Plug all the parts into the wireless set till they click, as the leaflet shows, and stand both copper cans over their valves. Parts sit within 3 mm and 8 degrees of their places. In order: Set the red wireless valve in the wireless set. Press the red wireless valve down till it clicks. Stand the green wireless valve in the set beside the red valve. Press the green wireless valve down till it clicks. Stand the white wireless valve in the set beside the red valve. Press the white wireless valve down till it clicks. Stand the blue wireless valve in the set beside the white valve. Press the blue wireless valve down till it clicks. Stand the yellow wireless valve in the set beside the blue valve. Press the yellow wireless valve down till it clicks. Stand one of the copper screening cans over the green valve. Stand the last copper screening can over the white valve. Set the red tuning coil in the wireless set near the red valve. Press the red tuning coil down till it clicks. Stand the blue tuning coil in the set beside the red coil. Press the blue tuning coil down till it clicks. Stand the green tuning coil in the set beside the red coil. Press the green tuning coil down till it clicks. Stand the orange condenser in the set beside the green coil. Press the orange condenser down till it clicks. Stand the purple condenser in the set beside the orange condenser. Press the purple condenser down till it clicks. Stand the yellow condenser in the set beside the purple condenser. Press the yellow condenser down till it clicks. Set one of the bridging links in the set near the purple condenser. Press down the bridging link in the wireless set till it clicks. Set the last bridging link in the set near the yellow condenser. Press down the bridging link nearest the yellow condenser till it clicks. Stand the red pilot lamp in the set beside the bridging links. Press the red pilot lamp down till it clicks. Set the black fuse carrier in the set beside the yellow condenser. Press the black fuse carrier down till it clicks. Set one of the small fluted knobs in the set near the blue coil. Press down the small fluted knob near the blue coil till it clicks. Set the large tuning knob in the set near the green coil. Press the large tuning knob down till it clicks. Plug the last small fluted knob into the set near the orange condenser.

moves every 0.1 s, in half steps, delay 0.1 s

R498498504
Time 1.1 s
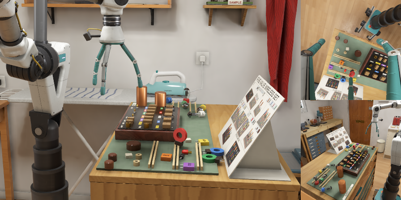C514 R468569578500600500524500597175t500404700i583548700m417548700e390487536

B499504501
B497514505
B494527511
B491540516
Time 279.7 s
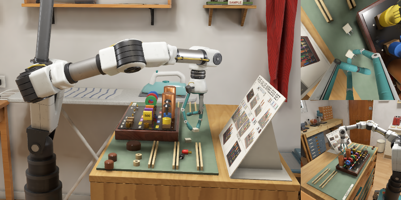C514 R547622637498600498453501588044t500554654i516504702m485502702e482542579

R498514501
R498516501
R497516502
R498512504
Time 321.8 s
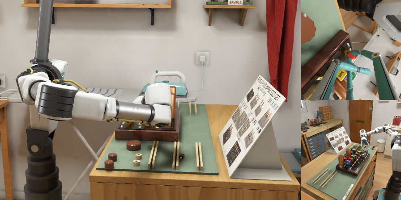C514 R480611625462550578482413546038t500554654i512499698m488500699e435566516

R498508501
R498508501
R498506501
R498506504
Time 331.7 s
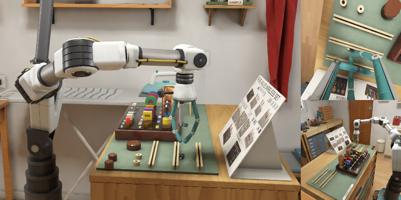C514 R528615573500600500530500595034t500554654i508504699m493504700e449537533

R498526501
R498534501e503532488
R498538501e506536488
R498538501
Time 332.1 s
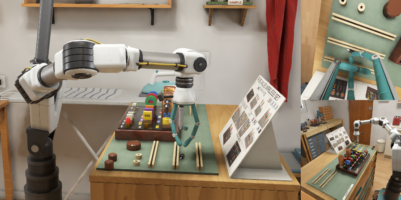C514 R528619573500600500530500595034t500554654i508504699m493504700e449539532

R497534502
R497526502
R497520502
hold
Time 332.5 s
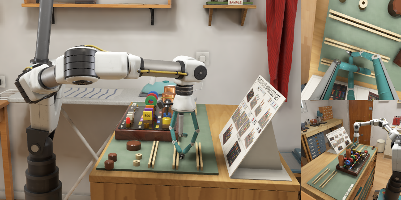C514 R528625573499600500530500595034t500554654i508504699m493504700e450543531

R500504503
Ri499501501
R503504500
R506504501i498502502m500502501
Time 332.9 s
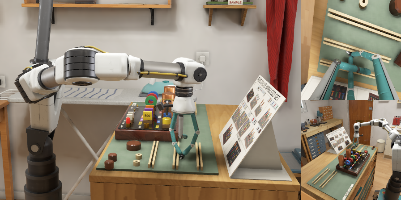C514 R528626573500600500530500595034t500554654i508504699m493504699e450544531

R510504500i498503501
R514504499i496504501m500501500
R519504499i494506501m500499500
R519506499499500498500i494507501
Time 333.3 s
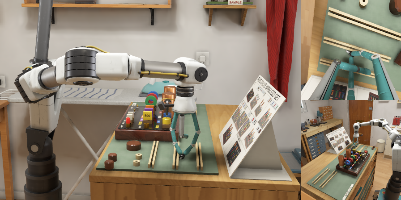C514 R529626573499600500530500595035t500554654i508503699m493506700e451544532

R516506501i501509502
Ri508511504
R507504503i516513505m502499499
Ri524512506
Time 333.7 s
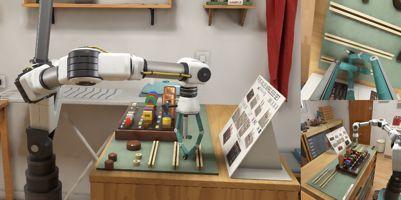C514 R532626572500600500530500595033t500554654i500504698m490505701e453544533

R501502504i528512506
R499498506i530513506
R498496504i521512506
R500486503i503505504
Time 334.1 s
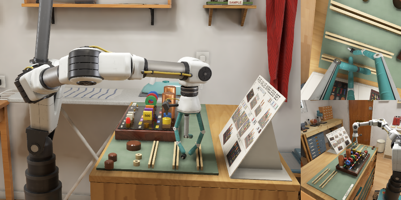C514 R533625572500600500530500595044t500554654i522510702m492504700e453544533

R497470502i480491498
R495462504i478490497
R497462502
R498466501
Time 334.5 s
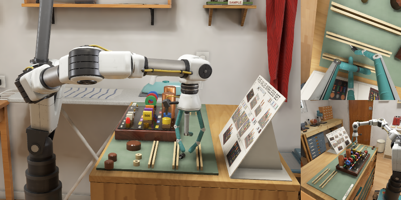C514 R533623572500600500530500595038t500554654i512508702m492504700e453543533

R498472501
hold
hold
hold
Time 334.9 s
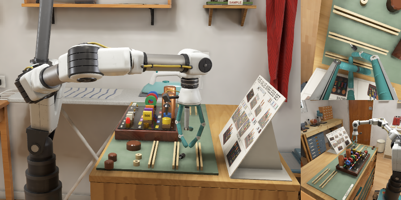C514 R533618572500600500530500595034t500554654i507505701m492504700e452542534

R498496504
hold
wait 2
R498478501500504500500
R497458502500510500500
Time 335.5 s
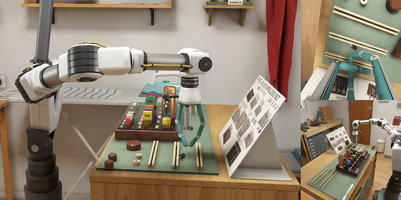C514 R533618572500600500530500595034t500554654i507505701m492504700e452541534

R491440504500520500500
R481440508500528500500
R474462512500532500500
R471492511500530500500e484492492
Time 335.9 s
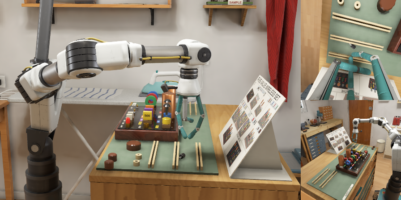C514 R532610573500600500541500591034t500554654i507505701m492504700e451539534

R476524508500522500500
R486540505500516500500
R492534503
hold
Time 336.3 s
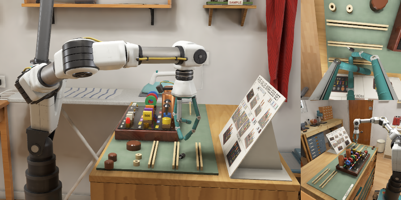C514 R528613573500600500552500586034t500554654i507505701m492504700e449538533

hold
hold
hold
R498504501
R497508502
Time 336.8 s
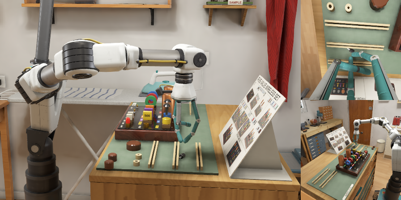C514 R528615574500600500553500585034t500554654i507505701m492504700e449539532

R497518502
R498526504
R498532504
R498536504
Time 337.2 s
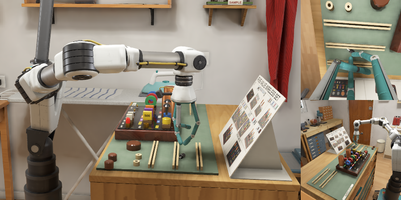C514 R528617574500600500553500585034t500554654i507505701m492504700e449540532

R497538502
R497536502
R498528501
R498520501
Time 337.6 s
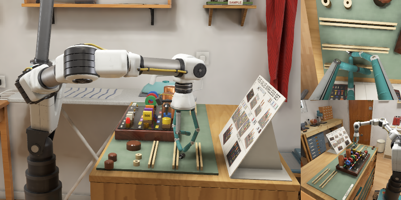C514 R528624574500600500553500585034t500554654i507505701m492504700e450542531

hold
R498506501i497499500
R500506500i492497498
R503506500i490496498m501501500
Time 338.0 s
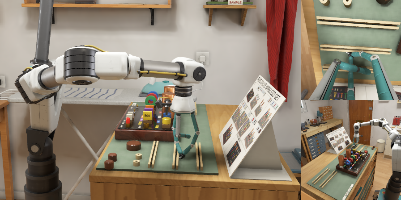C514 R528626574500600500553500585034t500554654i507505701m492504699e450543531

R507506500
R510506497m503503501
R515506497m504504501
R516506496m505504500
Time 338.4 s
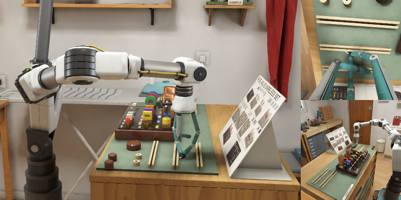C514 R529626574500600501552499585033t500554654i507502701m492504700e451544532

R516508496
R513508498
R510506500m500494498
R506504501m499490497
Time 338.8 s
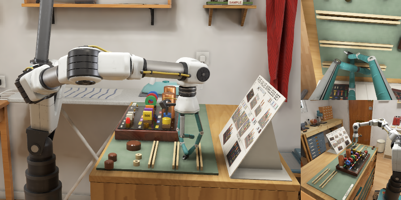C514 R532626573500600500553500585034t500554654i495498697m493510701e453544533

Rm498487496
R498500501m500494499
R497494502m501498500
R497486502
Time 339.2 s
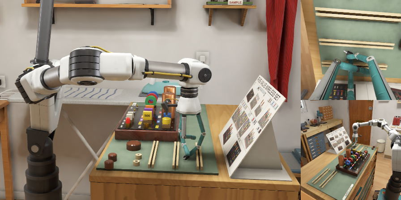C514 R533627573500600500553500585035t500554654i494495697m491504699e453544533

R498476504
R498468504
R500462503e500484507
R498462501
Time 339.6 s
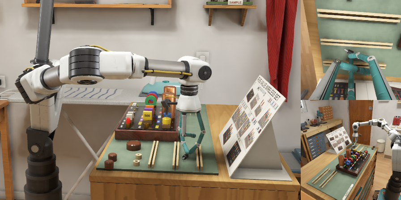C514 R533624573500600500553500585032t500554654i498498699m491506700e453543533

R498466501
R497474502
hold
hold
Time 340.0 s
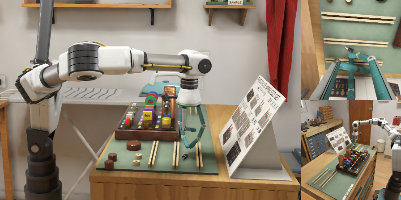C514 R533619573500600500553500585032t500554654i498498699m491506700e452540534

hold
hold
R500476503495500504500
R499458506492498506500
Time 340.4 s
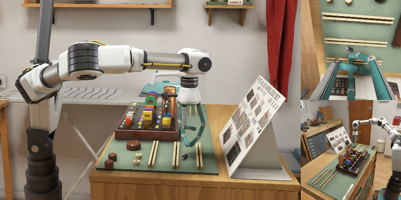C514 R533618573500600500553500585032t500554654i498498699m491506700e452540534

R500444510483496510500
R499448513475494513500
R499470516472494515500
R497498517473494514500
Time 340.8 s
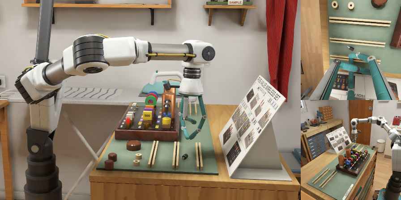C514 R533610574494599491550511586032t500554654i498498699m491506700e456536540

R495528514478496514500
R495542506484496509500
R496536501489498505500
hold
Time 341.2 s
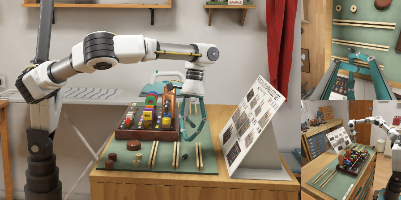C514 R532614574488597479547524585032t500554654i498498699m491506700e462534548

hold
hold
R498498504
hold
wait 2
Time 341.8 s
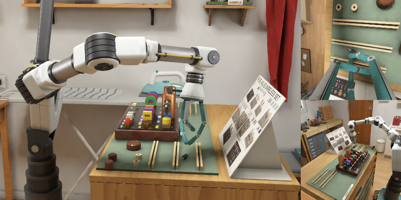C514 R532616574487597477547526584032t500554654i498498699m491506700e463535548

hold
R498496504
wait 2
Ri515509500m492504500
hold
Ri516509500
Ri509505500
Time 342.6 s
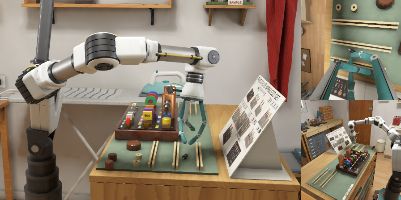C514 R532616574487597477547526584040t500554654i508505699m486509700e463535548

hold
hold
hold
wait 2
R498482504503494500500
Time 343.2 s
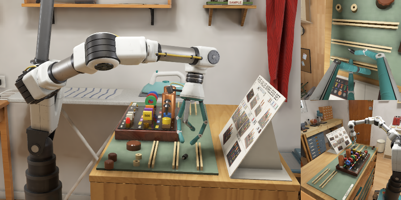C514 R532616574487597477547526584049t500554654i517510699m483510700e463535548

R498466504507488500500
R498452504514472499500
R495450504520458498500
R488464504525452497500
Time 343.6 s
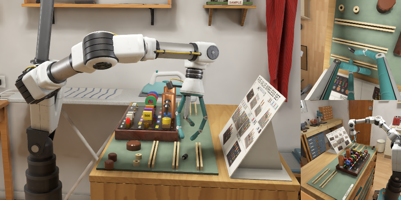C514 R532611575489598481539522590049t500554654i517510699m483510700e462534547

R482484503524450495500
R477510502525446494500e458526442
R478530501524444492500
R483542500520454493500
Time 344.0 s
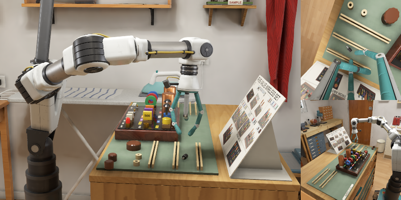C514 R530610576496600492511508599049t500554654i517510699m483510700e456536540

R491544501514470495500
R497532502508484497500
hold
R497504502
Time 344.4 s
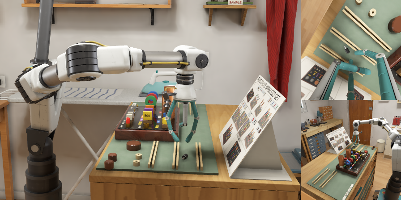C514 R529616576499600500494500600049t500554654i517510699m483510700e452541533

hold
hold
hold
hold
Rt500491512i512507501m486508500
